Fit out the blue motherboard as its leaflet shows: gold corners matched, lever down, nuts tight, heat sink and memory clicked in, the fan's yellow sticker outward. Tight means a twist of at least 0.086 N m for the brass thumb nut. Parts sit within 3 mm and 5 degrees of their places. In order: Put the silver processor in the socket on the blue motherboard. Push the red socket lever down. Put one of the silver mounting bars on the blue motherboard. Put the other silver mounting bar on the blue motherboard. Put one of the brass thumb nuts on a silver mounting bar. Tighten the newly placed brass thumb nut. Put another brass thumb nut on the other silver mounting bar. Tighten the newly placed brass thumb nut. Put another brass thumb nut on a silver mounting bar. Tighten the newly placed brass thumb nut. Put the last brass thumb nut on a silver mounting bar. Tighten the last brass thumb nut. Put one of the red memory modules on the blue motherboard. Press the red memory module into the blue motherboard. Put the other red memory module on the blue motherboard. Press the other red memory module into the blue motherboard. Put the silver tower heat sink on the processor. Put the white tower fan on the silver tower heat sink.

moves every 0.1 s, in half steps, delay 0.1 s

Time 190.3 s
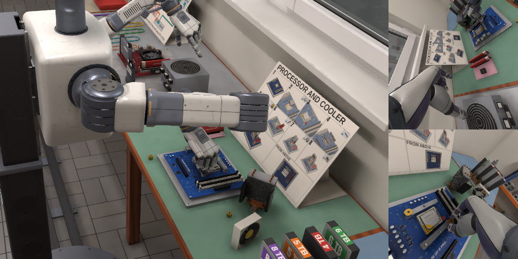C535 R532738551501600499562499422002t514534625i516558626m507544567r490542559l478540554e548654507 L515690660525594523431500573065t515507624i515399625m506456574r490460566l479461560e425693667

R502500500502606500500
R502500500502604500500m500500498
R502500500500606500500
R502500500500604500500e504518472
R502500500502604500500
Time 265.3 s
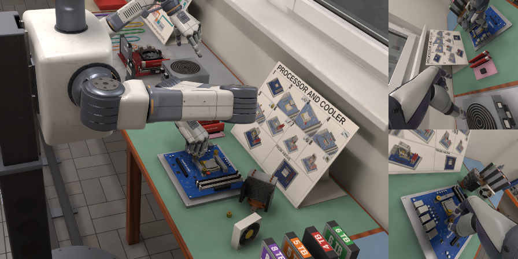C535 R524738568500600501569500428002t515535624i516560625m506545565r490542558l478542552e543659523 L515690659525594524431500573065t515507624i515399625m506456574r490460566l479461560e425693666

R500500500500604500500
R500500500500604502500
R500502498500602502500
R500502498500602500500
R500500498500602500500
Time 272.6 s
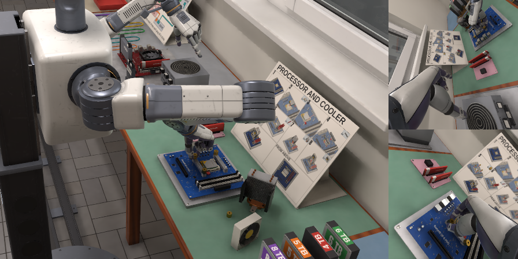C535 R524738568500600499573500568003t515533626i515559627m506543574r490540566l479539560e550645497 L515690659525594523431500573065t515507624i515399625m506456574r490460566l479461560e425693666

Rt501510497i502492497m500500497r500500497l501500497
R500502500
R500500500500512500500t500511497i501492497m500500497r500500497
R500500500500534498500m500500497r500500497l500500497
R500500502500562498500i501491497m500500497
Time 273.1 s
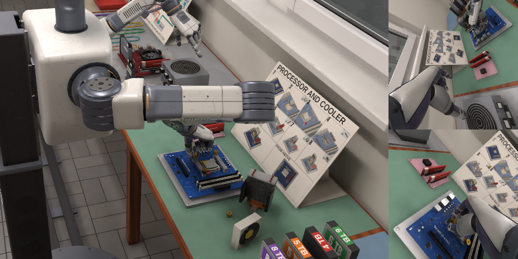C535 R524738568501600499583500555002t514534625i516559625m507544570r491540561l479539556e550647499 L515690659525594523431500573065t515507624i515399625m506456574r490460566l479461560e425693666

R501502502500586500500t501510497m500500497r500500497
R502500500500600500500t503510498m500500497l500501498
R500500500500606498500
R500500500499604498500t504510497i501492498m500500497r499501499
R500502500498604500500e480520561
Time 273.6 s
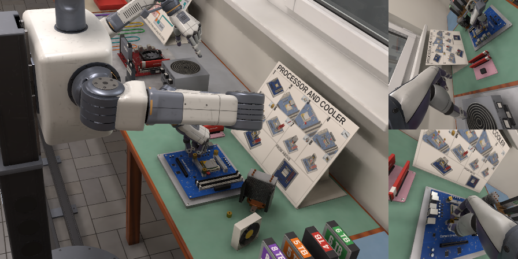C535 R524738569500600500597500477002t514535625i516559626m507544566r490540559l479540553e546662513 L515690659525594524431500573065t515507624i515399625m506456574r490460566l479461560e425693666

R500502500500604500500m500501498r500501499l500501499e480478569
R500500500500604500500e481464561
R500500500500604500500e487484536
R500500500500604500500r499501499e490494524
R500500500500604500500
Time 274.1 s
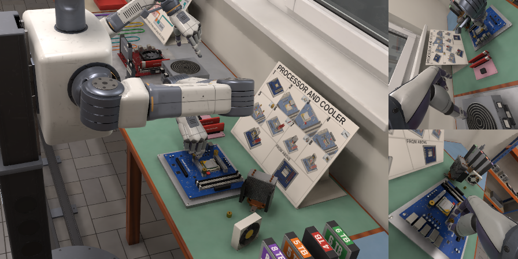C535 R524738568501600500538499408002t515535624i516559626m507545564r490541558l478541552e542658525 L515690659525594523431500573065t515507624i515399625m506456574r490460566l479461560e425693666

R500500502500604500500
R500500502500606500500e506528475
R500500500502604500500
R500500500502602500500
R500500502500602500500t501508498r500501500
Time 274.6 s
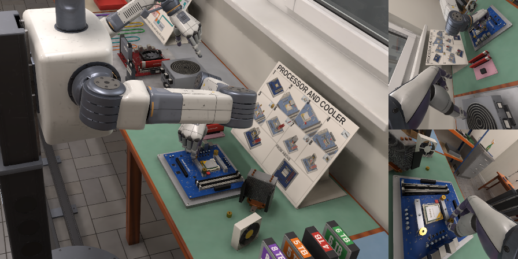C535 R524738568501600500448500415002t516535624i516560626m507545564r490542557l478541552e544664517 L515690659525594523431500573065t515507624i515399625m506456574r490460566l479461560e425693666

R500500502500604500500
R500500500502604499500
R500500500502604499500
R500500502502604500500
R500500502500604500500
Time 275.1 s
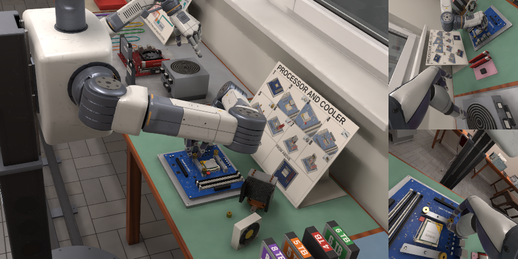C535 R524738568501600499400501503002t516535625i516559626m507545564r490543557l478541552e548668497 L515690659525594523431500573065t515507624i515399625m506456574r490460566l479461560e425693666

R500500500500602500500
R500500500502604499500
R500500500502604499500
R500500502502596500500
R501500502502578500500
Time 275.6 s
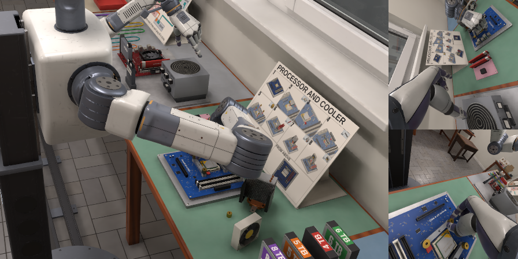C535 R524738568501600499440501580002t515534625i516558626m507545564r490543557l478541552e547666475 L515690659525594523431500573065t515507624i515399625m506456574r490460566l479461560e425693666

R500500502502550500500
hold
R500500502500506500500
hold
hold
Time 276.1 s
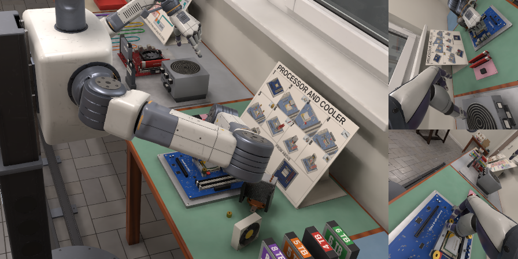C535 R524738568501600500453501588004t515533625i516558626m507545564r490543557l478541552e547664471 L515690659525594523431500573065t515507624i515399625m506456574r490460566l479461560e425693666

hold
Rt500505499i501496499
Rt500501500i500501500
Rt500498500i500502500
Rt500496500i499504500
Rt500493499i499508499m500500502r500500502l500500502
Ri499506500m500498504r500500503l500500503
Rt500498499m500499503r500498506l500499503
Ri500501500m500498505l500500503
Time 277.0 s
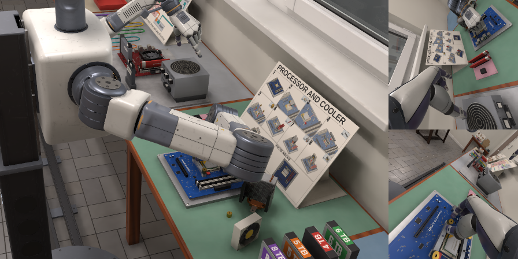C535 R524738569501600500453501588014t515526625i515566626m507544567r490542560l478541554e547664472 L515690659525594523431500573065t515507624i515399625m506456574r490460566l479461560e425693666

R500500500500486500500t500502500r500500502l501498503
R500500500500464500500m500499504r500500502l501499503
R500500500500436500500r500500502l501499503
R500500500500412502500m500500502
R500500500500398502500m499501502r500499501
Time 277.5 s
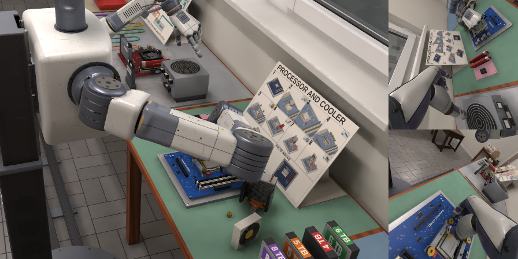C535 R524738568501600500427501569011t515528624i515566625m507542572r490541565l479539559e547667478 L515690659525594523431500573065t515507624i515399625m506456574r490460566l479461560e425693666

R500500502500392502500
R500500502498390500500
R500500502498388500500m500501501
R500500500498388500500
R502500500498390500500
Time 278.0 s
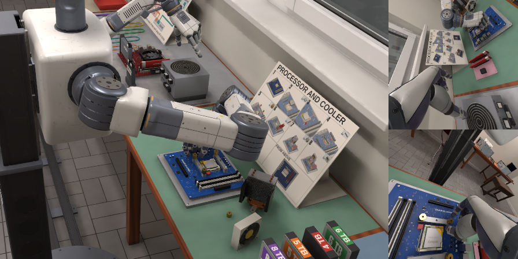C535 R524738569500600500405500468012t515528624i515567625m506543574r490540566l479539560e547668503 L515690659525594524431500573065t515507624i515399625m506456574r490460566l479461560e425693666

R502500500498388500500
R502500500498390500500
R502500500500390498500
R502500500500388498500
R500500498499390498500
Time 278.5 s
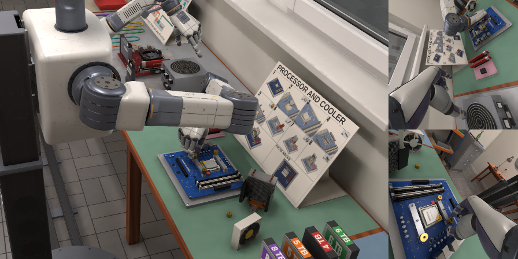C535 R524738569499600500467500406012t515528624i515567625m506543574r490540566l479539560e543663521 L515690659525594523431500573065t515507624i515399625m506456574r490460566l479461560e425693666

R500500500499390498500
R500500500500390500500
R500500500500390500500
R500500500500390500500
R500500500500390500500
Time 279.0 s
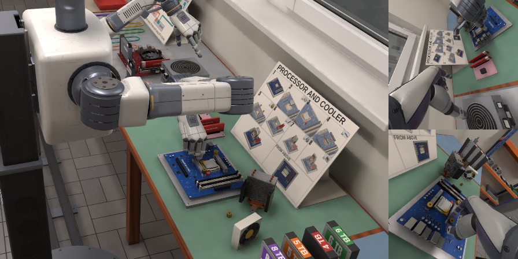C535 R524738569500600500562500421012t515528624i515567625m506543574r490540566l479539560e543654525 L515690659525594523431500573065t515507624i515399625m506456574r490460566l479461560e425693666

R500500500500392500500
R500500500500392500500e522488450
R500500500500392500500e531522413 Le497498503
R500500498500390500500e530504408
R502498499500400500500
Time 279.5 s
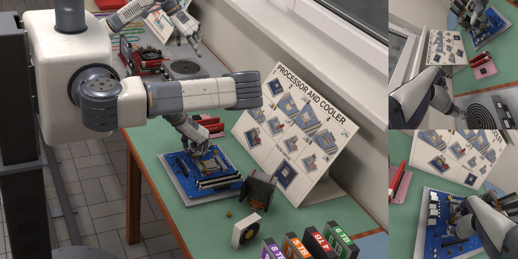C535 R524738569500600499600500509012t515528624i515567625m506543574r490540566l479539560e548650510 L515690660525594523431500573065t515507624i515399625m506456574r490460566l479461560e424692667

R500500500500418500500
R500500502502440500500
R500502500501456502500e506482458
R502502499500470502500e504498464
R502502499500486500500
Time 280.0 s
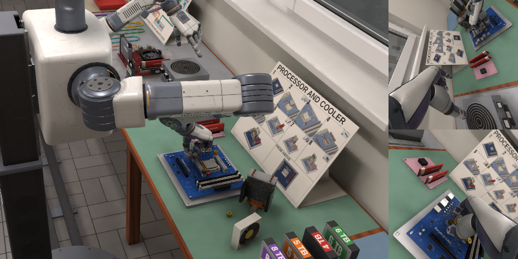C535 R524738569500600499575500566012t515528624i515567625m506543574r490540566l479539560e550643499 L515690660525594523431500573065t515507624i515399625m506456574r490460566l479461560e424693667

hold
hold
hold
hold
hold
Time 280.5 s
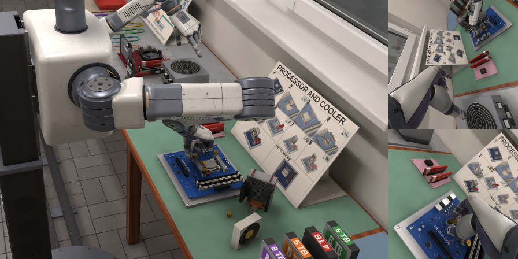C535 R524738568501600499573500568012t515528624i515567625m506543574r490540566l479539560e550644498 L515690659525594523431500573065t515507624i515399625m506456574r490460566l479461560e425693667

hold
hold
Rt500505500i500495500
hold
Rt500505500i500495500
Rt500505500i501494500
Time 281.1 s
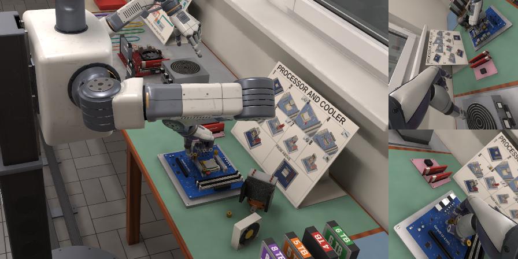C535 R524738568501600499573500568006t515532625i515562626m506543574r490540566l479539560e550644498 L515690659525594523431500573065t515507624i515399625m506456574r490460566l479461560e425693667

Rt499500500
Rt500499500i501494500
Rt500505498i500496498l500500499
Rt501510497i501493497m500500497r500500497l500500497
R500500500500510500500l501500497
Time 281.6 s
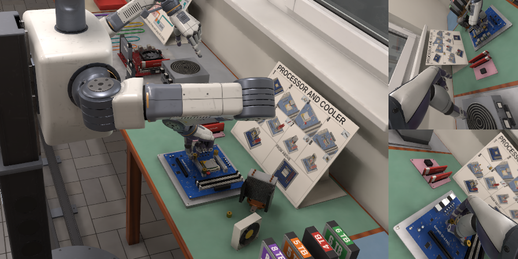C535 R524738568501600499573500568003t515533624i516559625m506544574r490540565l478539559e550644498 L515690659525594523431500573065t515507624i515399625m506456574r490460566l479461560e425693667

R500500500500532500500i501493498m500500497r500500497
R500500500500558500500m500500497r500500497l501501498
R500500500500584500500m500500497l500500498
R500500500500600500500m500500497r500500497l500500498
R500500500500604498500m500500497r500501497l500500498
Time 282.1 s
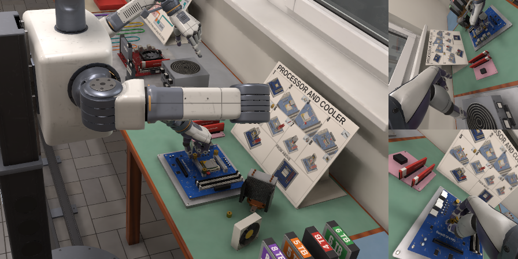C535 R524738568500600500599500517002t514534624i516558625m506544569r490540561l479539555e548654508 L515690659525594523431500573065t515507624i515399625m506456574r490460566l479461560e425693667

R500500500499604498500
R500500500498604500500t503509498m500500497l500501498e479536555
R500500500498604500500e480496561
R498500501500602500500t503508498m500501498r500501499l500501499e483474556
R498498501500604500500e487480540
